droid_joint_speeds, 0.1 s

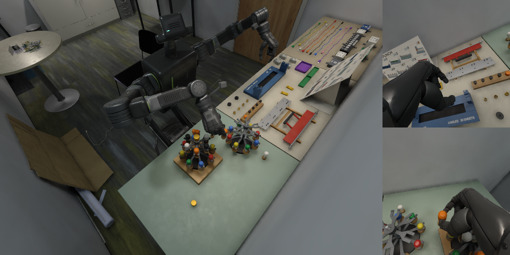R joints 133 43 -104 115 -106 79 -60, 528 -140 249, 26 36 -90, 79 -61 -1, 8, tips 15 31 124, 15 63 125, 6 45 63, -10 43 56, -22 42 51. L joints 122 89 -75 115 94 -89 39, 399 403 279, 3 -20 -98, -99 -15 0, 19, tips 15 -23 125, 15 -71 126, 6 -43 74, -10 -41 66, -21 -39 60. Torso joints 202. Base. Camera 788 -553 913, -46 40 -80, 71 70 -6

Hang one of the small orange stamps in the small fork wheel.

[0.10, -0.59, 0.12, 0.01, 0.19, 0.15, 0.60, 1.00, 0.000, 0.000, 0.000, 0.000, 0.000, 0.000, 0.000, 0.000, 0.000, 0.000, 0.000, 0.000, 0.000, 0.000, 0.000, 0.01, 0.00, 0.01, 0.00, 0.00, -0.01, 0.00, 0.80, 0.000, 0.000, 0.000, 0.000, 0.000, 0.000, 0.000, 0.000, 0.000, 0.000, 0.000, 0.000, 0.000, 0.000, 0.000, -0.003, 0.000, 0.000, 0.00]
